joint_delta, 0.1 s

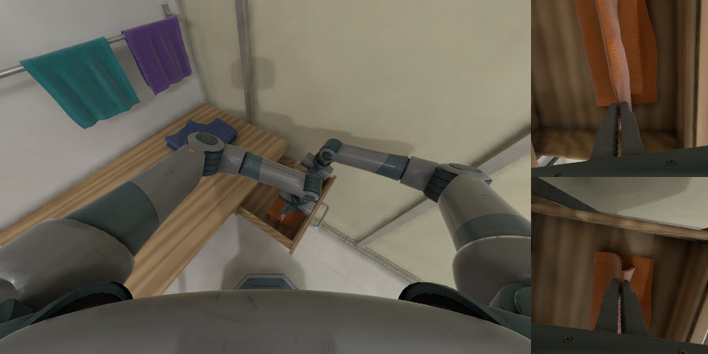R joints 58 39 -84 90 66 -61 -95, 628 -192 749, 14 22 -97, -52 -81 -26, 5. L joints 69 -5 -111 89 63 -86 71, 464 -88 748, 14 22 -97, -52 -82 -26, 6. Torso joints 768. Base. Head 0 54. Camera 129 -2 1483, 58 0 -82, 0 -100 0

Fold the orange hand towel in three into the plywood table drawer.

R489501492484498503483495 L475490500471489524494502 B500500500 E500500
